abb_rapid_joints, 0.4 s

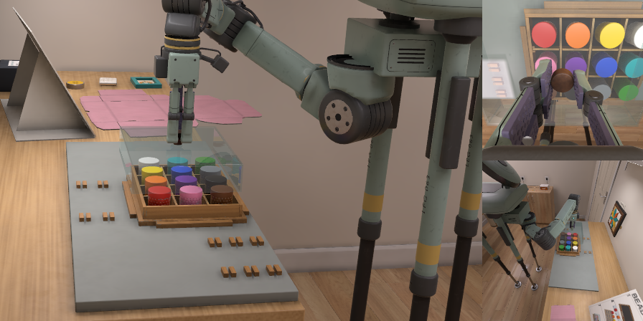R joints 58 108 -63 119 -61 102 -111, 587 47 174, 1 1 -100, 0 -100 -1, 24. Torso joints 577. Base. Camera 816 1448 576, -23 -92 -30, -97 22 6
MoveAbsJ [57.9,108.3,-63.1,119.1,-60.6,102.1,-110.7], vmax, fine, tool0;
g_MoveTo 24.5;
Set_torso [576.8];
Set_base [0.0,0.0,0.0];

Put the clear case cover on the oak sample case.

MoveAbsJ [68.0,104.8,-63.5,125.9,-62.0,101.3,-115.4], vmax, fine, tool0;
g_MoveTo 0.3;
